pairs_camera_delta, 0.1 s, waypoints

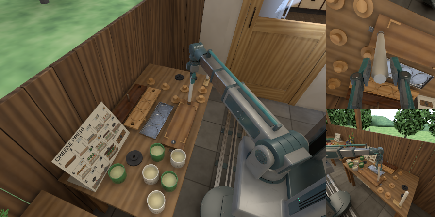R 200 -200 1231, 1 68 73, 3 73 -68, 35. Base. Camera 1030, -1 -68 -73

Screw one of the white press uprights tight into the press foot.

position x=+0 y=+0 z=+0 rotation rx=-1.0 ry=-31.4 rz=-33.8
